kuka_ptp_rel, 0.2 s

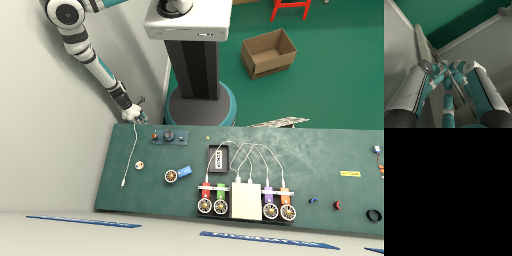R joints 47 72 108 98 26 -160, 414 -218 693, 36 25 -90, 89 21 41, 17, tips 0 -16 147, 16 -5 146, 10 13 146, -9 13 147, -16 -5 146. Torso joints 783. Base. Camera 775 255 1681, -36 -18 -92, -16 98 -13

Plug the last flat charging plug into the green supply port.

GRIP(12.1)
SET_thumb({thumb_x 0.0, thumb_y 3.7, thumb_z 0.8})
SET_index({index_x -2.4, index_y 0.8, index_z 0.0})
SET_middle({middle_x -2.0, middle_y -1.8, middle_z -0.3})
SET_ring({ring_x 1.8, ring_y -2.9, ring_z 0.0})
SET_little({little_x 2.5, little_y 0.7, little_z -0.3})
